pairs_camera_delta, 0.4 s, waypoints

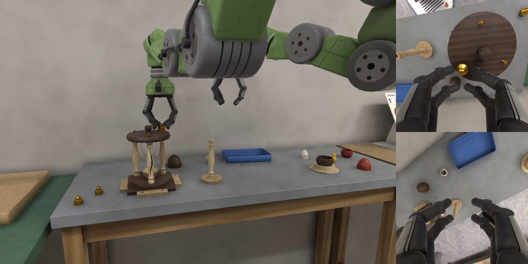R 109 -110 915, 0 98 20, 96 5 -28, 37, tips 18 -27 147, 18 26 147, -18 26 147, -18 -26 147. L -121 -27 864, 1 98 20, -100 2 -4, 27, tips 18 21 147, 18 -22 147, -18 -11 144, -18 12 144. Base. Camera 334, -1 -98 -20

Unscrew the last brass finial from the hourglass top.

R: position x=+0 y=+0 z=+0 grip=+1 thumb thumb_x=+0 thumb_y=+0 thumb_z=+0 index index_x=+0 index_y=+0 index_z=+0 middle middle_x=+0 middle_y=+0 middle_z=+0 ring ring_x=+0 ring_y=+0 ring_z=+0 | L: position x=+15 y=+1 z=-7 rotation rx=+0.4 ry=+53.2 rz=+10.6 grip=+1 thumb thumb_x=+0 thumb_y=+0 thumb_z=+0 index index_x=+0 index_y=-1 index_z=-1 middle middle_x=+0 middle_y=-9 middle_z=+2 ring ring_x=+0 ring_y=+8 ring_z=+2 | base forward=+0 left=+0 turn_left=+0.0
